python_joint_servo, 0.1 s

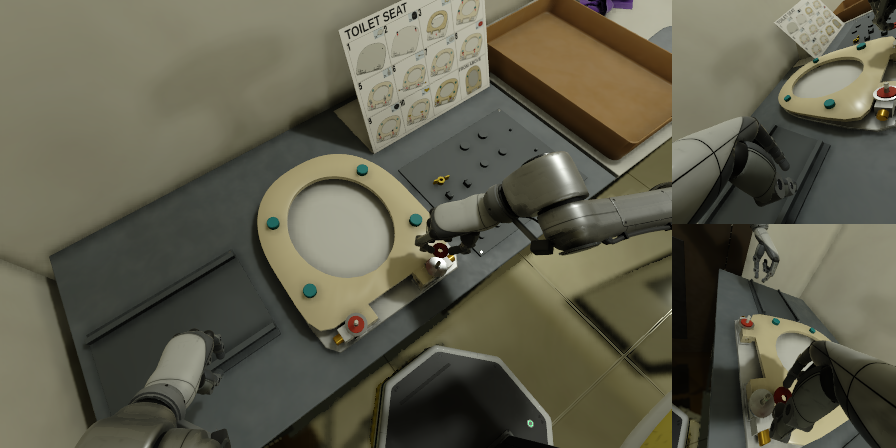R joints 13 39 -55 132 24 -67 24, 405 -68 83, -7 6 -100, 65 76 0, 13, tips 16 31 122, 18 72 123, 7 49 68, -11 47 60. L joints -8 63 -17 126 48 -50 9, 463 384 106, 0 0 -100, -87 50 0, 5, tips 16 -35 135, 17 -65 135, 7 -47 81, -11 -43 71. Torso joints 844. Base. Camera 295 226 711, 40 -22 -89, -56 -83 -4
right.servo_j([0.230, 0.677, -0.962, 2.312, 0.410, -1.168, 0.423])
right.gripper.move(0.013)
right.move_thumb(0.016, 0.031, 0.122)
right.move_index(0.018, 0.072, 0.123)
right.move_middle(0.007, 0.049, 0.068)
right.move_ring(-0.011, 0.047, 0.060)
left.servo_j([-0.141, 1.095, -0.300, 2.195, 0.845, -0.878, 0.149])
left.gripper.move(0.005)
left.move_thumb(0.016, -0.035, 0.135)
left.move_index(0.017, -0.065, 0.135)
left.move_middle(0.007, -0.047, 0.081)
left.move_ring(-0.011, -0.043, 0.071)
torso.move(0.844)
base.move(0.000, 0.000, 0.000)

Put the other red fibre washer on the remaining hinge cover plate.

right.servo_j([0.225, 0.675, -0.966, 2.301, 0.407, -1.157, 0.418])
right.gripper.move(0.000)
right.move_thumb(0.017, 0.042, 0.119)
right.move_index(0.020, 0.060, 0.119)
right.move_middle(0.007, 0.049, 0.069)
right.move_ring(-0.011, 0.047, 0.061)
left.move_index(0.017, -0.066, 0.135)
left.move_ring(-0.011, -0.043, 0.072)
